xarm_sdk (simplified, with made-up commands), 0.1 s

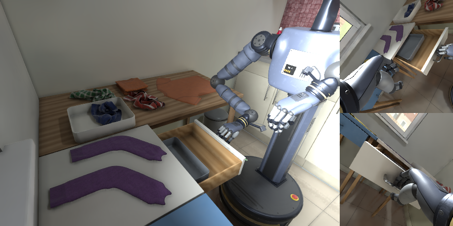R 387 -93 37, 55 -1 -84, 84 -1 55, 26, tips 15 29 124, 21 70 125, 4 70 125, -13 70 121, -27 68 110. L 426 145 314, 0 0 -100, -87 49 0, 31, tips 15 -24 124, 21 -70 125, 4 -70 125, -12 -71 122, -27 -73 109. Base. Camera 1033 387 677, -46 -72 -52, -85 52 2
right.set_servo_cartesian([386.7, -92.8, 36.7, 146.8, 0.0, 89.2])
right.set_gripper_position(229)
right.move_thumb(14.9, 28.7, 124.3)
right.move_index(21.5, 69.6, 124.8)
right.move_middle(4.4, 69.6, 125.0)
right.move_ring(-12.5, 70.0, 121.5)
right.move_little(-27.0, 68.5, 109.6)
left.set_servo_cartesian([426.3, 144.9, 314.1, -179.9, 0.0, -119.5])
left.set_gripper_position(278)
left.move_thumb(15.4, -23.7, 124.0)
left.move_index(21.0, -70.4, 125.4)
left.move_middle(4.1, -69.9, 124.9)
left.move_ring(-12.4, -71.3, 121.7)
left.move_little(-27.4, -73.0, 109.1)
base.move(0.0, 0.0, 0.0)

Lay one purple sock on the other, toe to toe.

right.set_servo_cartesian([385.7, -92.5, 40.1, 146.8, 0.0, 89.2])
right.set_gripper_position(215)
right.move_thumb(14.9, 27.6, 124.3)
right.move_index(21.4, 67.0, 124.7)
right.move_middle(4.4, 66.6, 124.9)
right.move_ring(-12.8, 68.0, 121.3)
right.move_little(-26.6, 68.5, 109.5)
left.set_servo_cartesian([426.5, 145.0, 314.0, -179.9, 0.0, -119.5])
left.set_gripper_position(277)
left.move_thumb(15.5, -23.4, 124.1)
left.move_index(20.9, -70.5, 125.4)
left.move_middle(4.1, -70.1, 125.4)
left.move_ring(-12.5, -71.2, 121.7)
left.move_little(-27.3, -73.3, 109.0)
